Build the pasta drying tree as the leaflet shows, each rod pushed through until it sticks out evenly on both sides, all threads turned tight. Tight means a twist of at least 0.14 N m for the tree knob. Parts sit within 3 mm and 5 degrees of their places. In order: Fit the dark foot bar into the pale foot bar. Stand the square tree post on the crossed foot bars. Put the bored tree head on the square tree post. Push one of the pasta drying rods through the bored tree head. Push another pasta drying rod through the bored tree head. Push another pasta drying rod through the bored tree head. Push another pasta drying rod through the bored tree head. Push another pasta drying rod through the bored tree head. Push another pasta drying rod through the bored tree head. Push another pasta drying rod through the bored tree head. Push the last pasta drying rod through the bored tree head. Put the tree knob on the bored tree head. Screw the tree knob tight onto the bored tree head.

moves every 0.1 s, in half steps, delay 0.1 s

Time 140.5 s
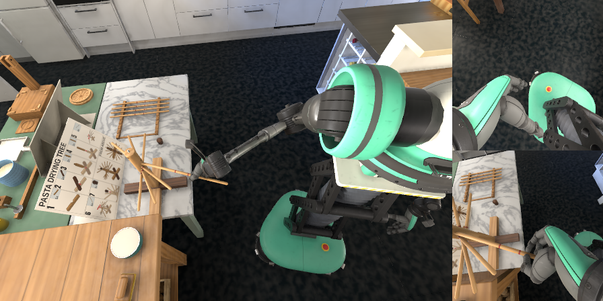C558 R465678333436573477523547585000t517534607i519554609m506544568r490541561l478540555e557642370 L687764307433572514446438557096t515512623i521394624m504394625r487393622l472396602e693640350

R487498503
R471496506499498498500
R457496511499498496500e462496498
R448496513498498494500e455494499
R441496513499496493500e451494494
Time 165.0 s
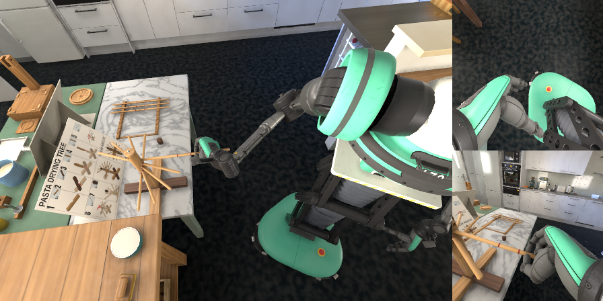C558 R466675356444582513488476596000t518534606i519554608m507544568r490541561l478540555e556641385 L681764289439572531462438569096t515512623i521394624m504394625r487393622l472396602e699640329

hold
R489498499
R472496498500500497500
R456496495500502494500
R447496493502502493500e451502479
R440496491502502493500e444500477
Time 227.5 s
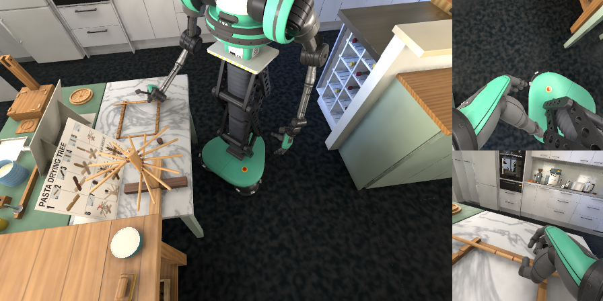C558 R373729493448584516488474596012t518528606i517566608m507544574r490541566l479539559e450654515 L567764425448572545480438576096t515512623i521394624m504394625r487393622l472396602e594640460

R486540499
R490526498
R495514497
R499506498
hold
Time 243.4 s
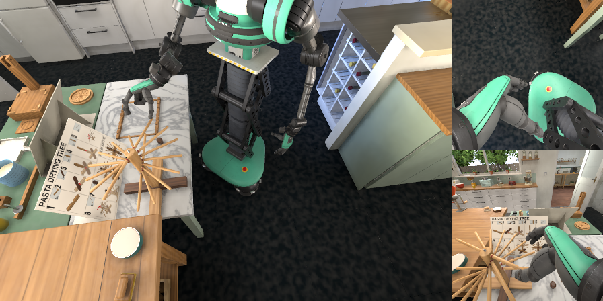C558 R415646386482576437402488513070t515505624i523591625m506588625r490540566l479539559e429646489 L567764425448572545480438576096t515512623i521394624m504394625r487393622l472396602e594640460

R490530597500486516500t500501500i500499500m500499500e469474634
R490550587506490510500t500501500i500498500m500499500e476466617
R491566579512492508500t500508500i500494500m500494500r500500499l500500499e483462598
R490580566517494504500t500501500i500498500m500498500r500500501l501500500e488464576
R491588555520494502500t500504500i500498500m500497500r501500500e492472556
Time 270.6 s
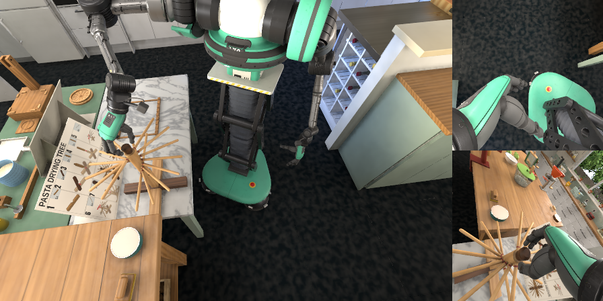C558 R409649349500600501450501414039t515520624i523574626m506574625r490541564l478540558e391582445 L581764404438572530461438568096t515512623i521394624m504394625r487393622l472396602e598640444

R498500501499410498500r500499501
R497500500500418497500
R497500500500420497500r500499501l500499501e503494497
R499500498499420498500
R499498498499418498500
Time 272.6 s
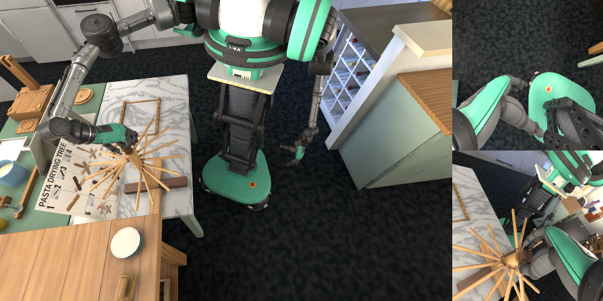C558 R408649349500600500578500563039t515520624i523574626m506574625r490540566l478539560e403586410 L581764404438572530461438568096t515512623i521394624m504394625r487393622l472396602e598639444

Rt500508501i500495500m500495500
Rt500510500i500495500m500495500
Rt500506500i500495500m500495500
R500500500500502500500t500501500i500495500m500499500
Rt500506498i500498499m500497498r500500499
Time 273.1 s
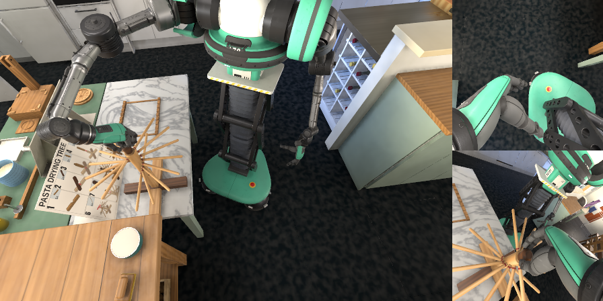C558 R408649349500600500578500563027t515526625i523567626m507569626r490540566l478539560e403586410 L581764404438572530461438568096t515512623i521394624m504394625r487393622l472396602e598639444

R500500500500504500500t501515496i500496498m500494497r500500497l501501498
R500500500500504500500t502521493i499493497m499490496
R500498500500512500500m499489496r500500497l501501497
R501498502500532500500t501518494m499488496r500500497
R501498502500558500500m500487496l501500498e473494539
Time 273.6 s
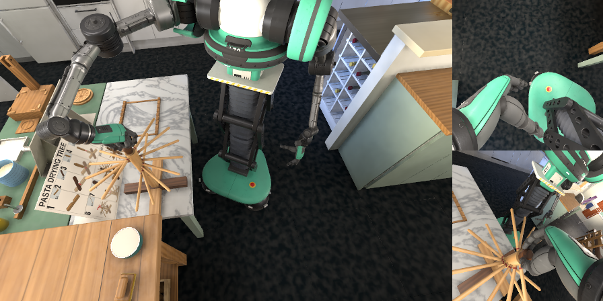C558 R408650349500600500582500557021t516530624i523563624m506570625r490540563l479540557e403587410 L581764404438572530461438568096t515512623i521394624m504394625r487393622l472396602e598639444

R501498502498582501500t500511497i500498500m500490497r500500497l500500498
R501500502497600500500t500512497i500497500l500500498
R501498502499608498500t500514496m500489497r500501497l500500498e457496601
R501498502499610498500t500517495i499495499m500488496r500501497l500501498
R502500499499610498500t501518494l500501498
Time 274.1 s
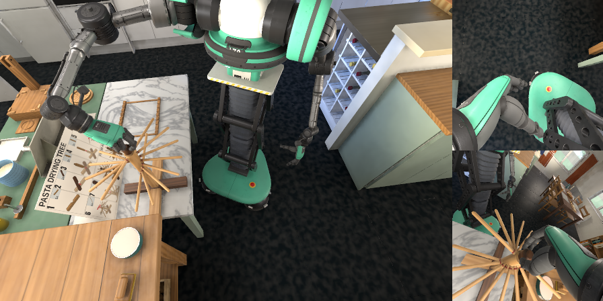C558 R408649349500600501598500481021t515530624i524563624m506570625r490540559l479540554e394586428 L581764404438572530461438568096t515512623i521394624m504394625r487393622l472396602e598640444

R503500497497610500500i499495498m499487495r500501498l500501498e479490596
R503500497497604500500t501517495m499487496l500501498
R503500500498596501500
R502500499498588501500t501516495i499496499r500501499
R500500497498582501500
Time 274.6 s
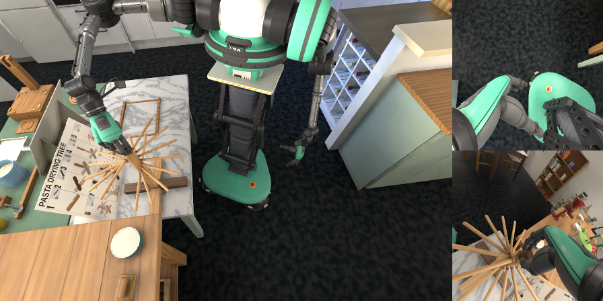C558 R409649349500600501545501411021t515530624i523562624m506569625r490541557l478542551e390584449 L581764404438572530461438568096t515512623i521394624m504394625r487393622l472396602e598640444

R500500497499580498500m500488496r500502499e502490514
R502500499499582498500
R502500499498584501500
R499498498498588501500t501515496
R497498497498598501500
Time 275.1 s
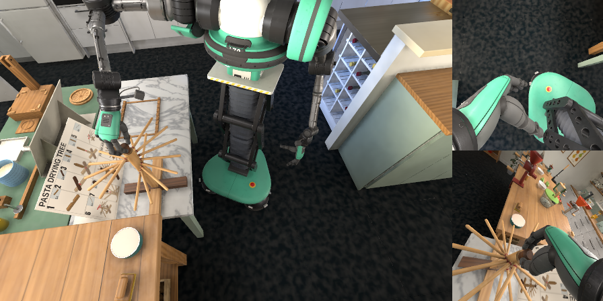C558 R409650349500600500475500403021t515530624i523562624m506569625r490543556l478542551e390582453 L581764404438572530461438568096t515512623i521394624m504394625r487393622l472396602e598640444

R497498497500608500500
R500500497500610500500
R500500497500610500500i500497499e523496397
R500500500501610502500t500514496m500489496
R500498500501604502500
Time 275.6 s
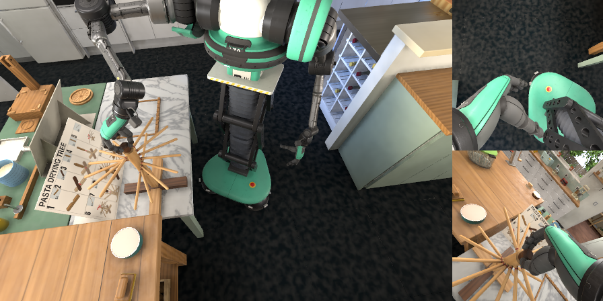C558 R409650348501600499407500463021t515530624i523562624m506569625r490543556l478542551e392582435 L581764404438572530461438568096t515512623i521394624m504394625r487393622l472396602e598640444

R501498502503586500500
R501498502503560500500
R501498502503532500500e512498471
hold
hold
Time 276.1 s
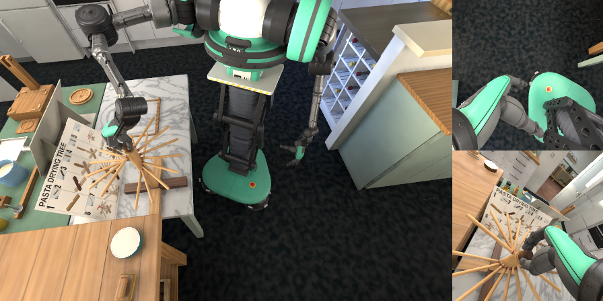C558 R409650348500600499402500518021t515530624i523562624m506569625r490543556l478542551e398584419 L581764404438572530461438568096t515512623i521394624m504394625r487393622l472396602e598640444

hold
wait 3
Rt502513496
R500498500
hold
hold
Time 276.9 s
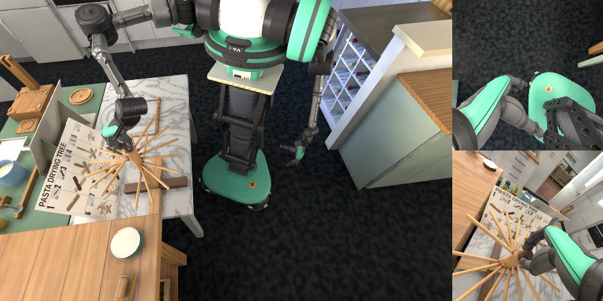C558 R409650348500600500402500518021t515529624i523562624m506569625r490543556l478542551e398583419 L581764404438572530461438568096t515512623i521394624m504394625r487393622l472396602e598640444

Rt501508498i500499500m500493498
R500498500500498500500t500501500i500499500m500499500
Rt500499500i500501500m500501500
R500498500500496500500t500499500i500502500m500502500
R500498500500494500500t500498500i500503500m500502500
R500498500500488500500t500498500i500503500m500503500
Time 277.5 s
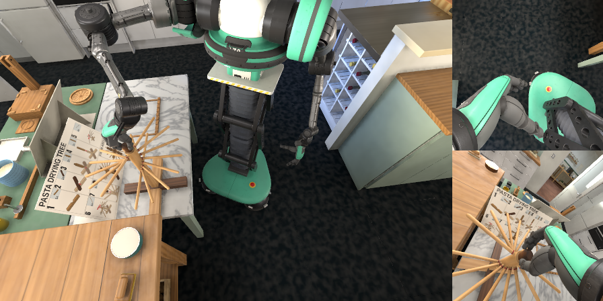C558 R409649348500600500401500516025t515527624i524564624m507571626r490543556l478542551e398583419 L581764404438572530461438568096t515512623i521394624m504394625r487393622l472396602e598640444

R500500500500470500500t500492500i500507501m500505500r500498502l500499502
R500500500500446500500i500507501m500503500r500499504l500499503
R501500502500420500500i500507501m500501500r500498507l501498506
R501500502500402500500l500499504e472492584
R500500503500394500500r500500504l500500503
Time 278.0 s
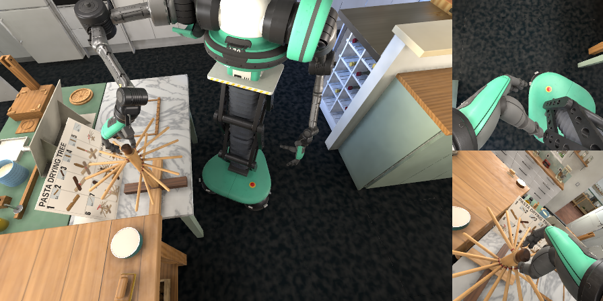C558 R409649348500600500404500471039t515520624i524573625m507575626r490541561l478540555e394583427 L581764404438572530461438568096t515512623i521394624m504394625r487393622l472396602e598640444

R501498502500392500500r500500502l500500502
R501500502500392500500r500500502
R501500502500394500500e495500578
R500500503499402498500r500500502l501500501
R500498500499410498500r500499501
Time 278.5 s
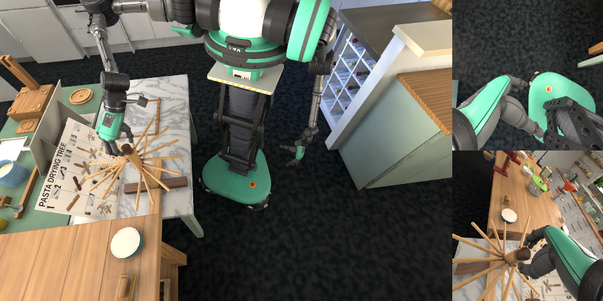C558 R409649348499600501468501405040t515519624i524574625m507575626r490541565l478540558e390583449 L581764404438572530461438568096t515512623i521394624m504394625r487393622l472396602e598640444

R500500500500416497500r500499501
R497500500500418497500l500499501
R497500500499418498500
R500498500499416498500
R500498500500410497500
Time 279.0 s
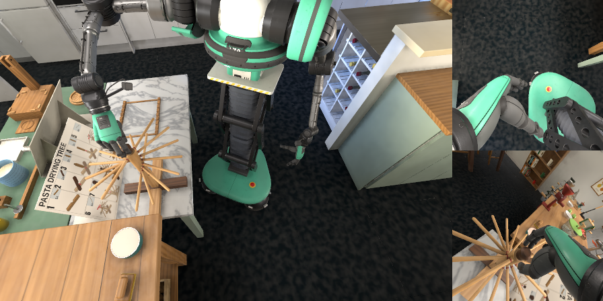C558 R409649349499600500541500409040t515519624i524574625m507575626r490540566l479539559e390583452 L581764404438572530461438568096t515512623i521394624m504394625r487393622l472396602e598640444

R498500501502404499500
R500500500502398499500
R499500498502394499500
R499500498502390499500
R500500500502390499500e537506398
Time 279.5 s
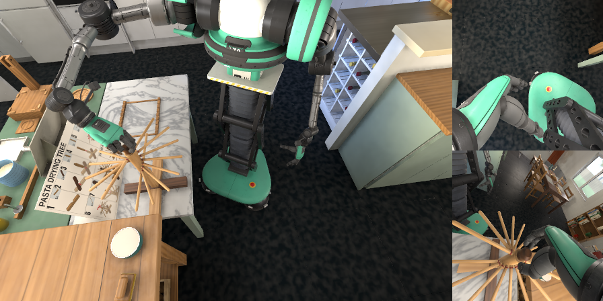C558 R408649349500600499596500473040t515519624i524574625m507575626r490540566l479539559e392587435 L581764404438572530461438568096t515512623i521394624m504394625r487393622l472396602e598640444

R500500500503392500500
R498498501503400500500e546488412
R498502501503418500500
R499498498501444502500
R498500501503472503500
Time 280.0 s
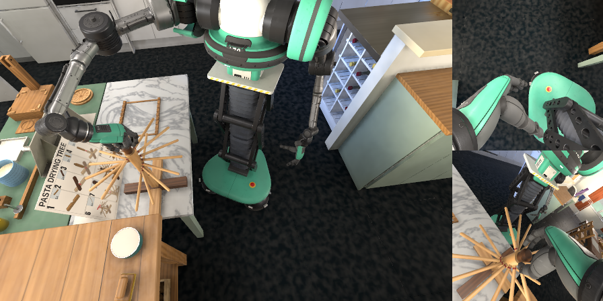C558 R408649349501600499584499554040t515519624i524574625m507575626r490540566l479539559e401586413 L581765404438572530461438568096t515512623i521394624m504394625r487393622l472396602e598639443

hold
R498500501
hold
Rt500505500i500495500m500494499
Rt500511500
R500500500500502500500i500495500m500494500
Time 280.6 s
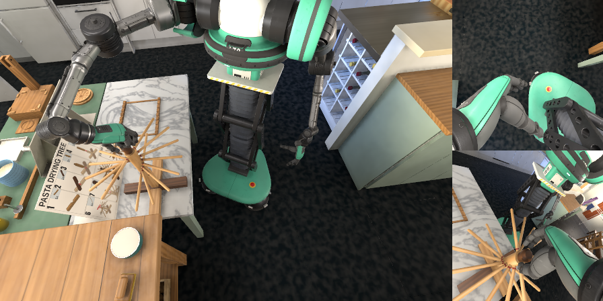C558 R408649349500600500580500560038t515520624i524573626m507574626r490540566l479539559e403586410 L581764404438572530461438568096t515512623i521394624m504394625r487393622l472396602e598639444

Rt500504500i500494500m500495500
R500500500500502500500i500498500m500498500
R500500500500502500500t500509498i499496499m499495498r500500498l500501499
R500500500500504500500t501518495i499494498m499492497r500500497l501500497
R500500500500506500500t502521493i499492497m499490496l501501497
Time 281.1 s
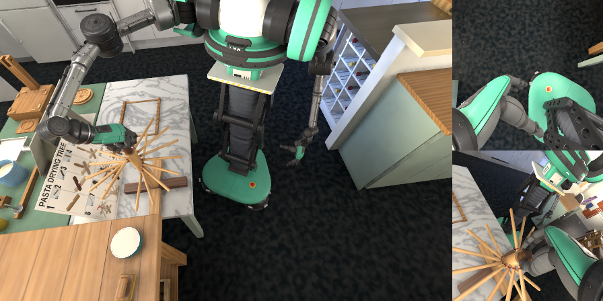C558 R408649349500600500581500559026t515526625i523566625m506569626r490540566l478539559e403587410 L581764404438572530461438568096t515512623i521394624m504394625r487393622l472396602e598639444

R500500500500516500500t502520494i499491498m500488496r500500497
R501500502500538500500i499492498m500487496r500500497l501500498
R501500502498566501500t501513497i499496499m500490497l500500498
R501500502498590501500r500500497l500500498e458496577
R501500502499604498500t501514496l500500498
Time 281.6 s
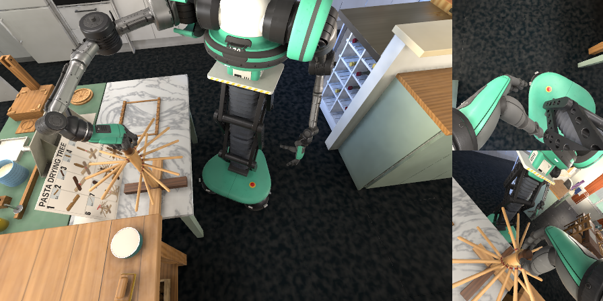C558 R408650349500600500594500535022t515529624i523563625m506569625r491540561l479539555e399587416 L581765404438572530461438568096t515512623i521394624m504394625r487393622l472396602e598639444

R503500500499608498500t501515495i500496499m500490496r500500497l500501498
R502500499499610498500r499501498l500501498e467488604
R502500499497610500500l500501498
R502500499497606500500r500501499
R503500500499598498500t501516496i499496499m500489497r500501499l500501499
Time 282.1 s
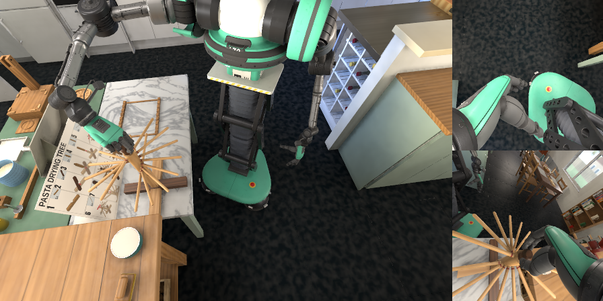C558 R408650349500600500583501445022t515529624i524563624m506569625r490541558l479541552e391585440 L581765404438572530461438568096t515512623i521394624m504394625r487393622l472396602e598640444

R502500499500592500500t501517495
R502500499498586501500r500501499
R500500497498584501500t501516495r500501499
R500500497498584501500t501515496
R500500497500586500500
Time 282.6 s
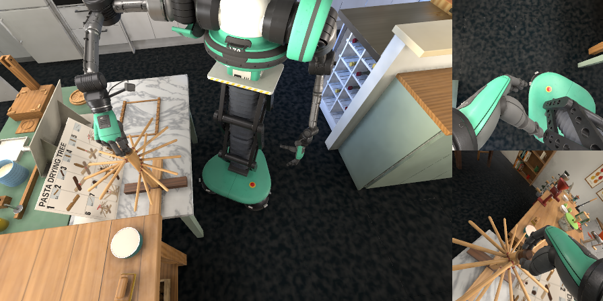C558 R409649349500600500518501402022t515529624i524563625m507569625r490542556l478542551e390583453 L581764404438572530461438568096t515512623i521394624m504394625r487393622l472396602e598640444

R499498498497588500500t501514496r499501499
R499498498497594500500i499497499e504498458
R499500498498602501500m499490496
R497498497500610500500t501513496e512492412
R500498497500612500500
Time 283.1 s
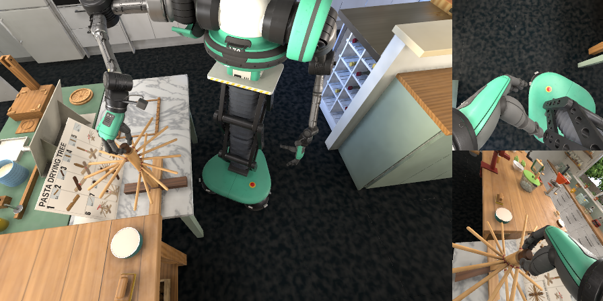C558 R409650348501600499441500419022t515529624i523563625m507569626r490543556l478542551e390583446 L581764404438573530461438568096t515512623i521394624m504394625r487393622l472396602e598640444

R499498498501610502500
R500500500503610500500t502515496m500489496e533504399
R500498500503596500500
R501498502503578500500
R501498502503548500500
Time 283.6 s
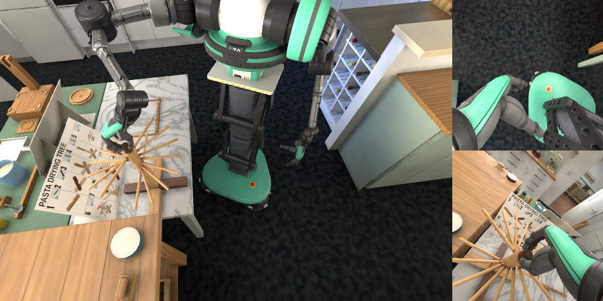C558 R409650348501600499400501500022t515529624i523563625m506569625r489543556l478542551e396584423 L581764404438572530461438568096t515512623i521394624m504394625r487393622l472396602e598639444

R501498502503520500500t500510497i500498499m500491497
hold
Ri500498500
Rt500511497
Rt500509498m500493498
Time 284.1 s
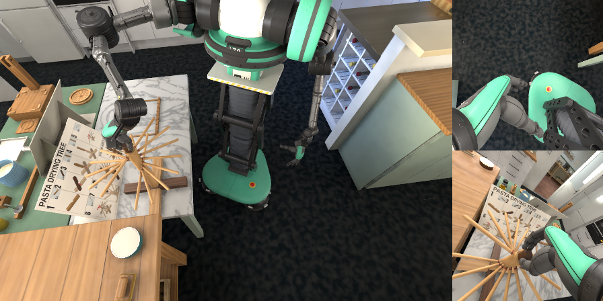C558 R409650348500600500402500521022t516529624i524563625m506569625r489543556l478542551e398585418 L581764404438572530461438568096t515512623i521394624m504394625r487393622l472396602e598640444

Rt500503499i500499499m500498499
Rt500499500i500501499m500501500
R498498501500498500500t500499500i500502500m500501500
R498498501500496500500t500498500i500502500m500502500
R500500500500494500500t500498500i500503500m500502500
R500500500500488500500t500493500i500506500m500505500r500499501l500499501
R500500500500468500500i500507501m500504500r500499502l500500503
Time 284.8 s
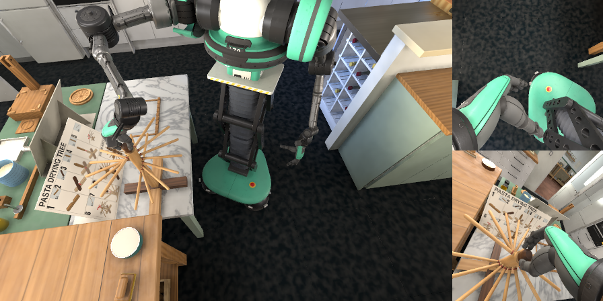C558 R409650348500600500402500519028t516526624i524565624m506572625r489543556l478542551e398585419 L581764404438572530461438568096t515512623i521394624m504394625r487393622l472396602e598640444

R500500500500446500500i500506501m500502500r500498506l500499504e478488539
R501500502500420500500i500504501r500499504l501497504
R501498502500400500500l501498505
R501498502500392500500r501498503e474494596
R501498502500390500500r501498503
